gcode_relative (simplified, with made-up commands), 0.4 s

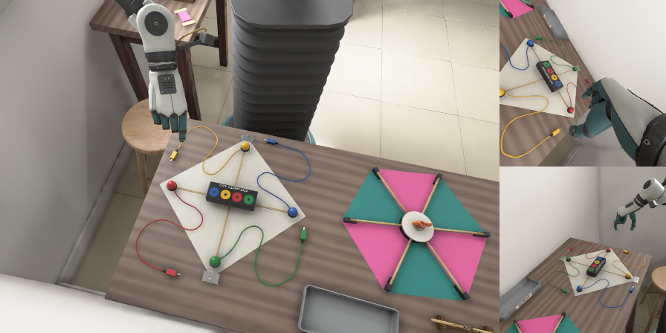R 371 -292 184, 8 -8 -99, 97 22 6, 44, tips 15 4 125, 16 83 125, 6 44 75, -10 40 66, -22 39 60. Base. Camera 795 -160 785, -46 5 -89, 4 100 4

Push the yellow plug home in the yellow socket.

G91 G1 X-13.3 Y-21.7 Z-15.6 A-6.5 B-4.3 C11.1 S21.4
M100 (thumb) 0.0 14.9 0.5
M100 (index) 0.0 -6.5 0.1
